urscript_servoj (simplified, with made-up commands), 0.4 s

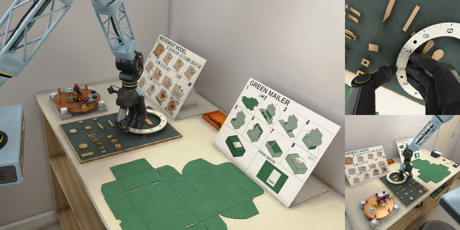R joints -4 35 28 119 -29 33 12, 562 252 45, -1 0 -100, 75 66 -1, 17, tips 0 -24 175, 30 23 178, 0 16 178, -30 23 178. Torso joints 523. Base. Camera 290 -1027 804, 29 83 -47, 95 -31 5
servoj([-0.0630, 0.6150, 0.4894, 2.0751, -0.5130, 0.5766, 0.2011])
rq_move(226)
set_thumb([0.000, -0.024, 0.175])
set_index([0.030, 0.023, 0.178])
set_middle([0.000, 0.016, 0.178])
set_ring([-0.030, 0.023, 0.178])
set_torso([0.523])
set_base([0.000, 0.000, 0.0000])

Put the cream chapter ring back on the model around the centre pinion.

servoj([-0.0469, 0.5897, 0.5090, 2.0733, -0.4904, 0.6013, 0.1817])
rq_move(251)
set_thumb([0.000, 0.005, 0.161])
set_index([0.030, 0.007, 0.172])
set_middle([0.000, 0.000, 0.171])
set_ring([-0.030, 0.005, 0.172])
